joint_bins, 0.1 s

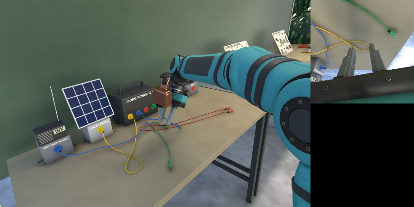R joints 44 6 93 27 92 -131, 572 -359 136, 19 44 -88, -98 12 -15, 28. Camera 216 217 500, 52 -76 -39, -84 -53 -9

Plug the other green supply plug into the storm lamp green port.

125 127 131 121 129 118 64
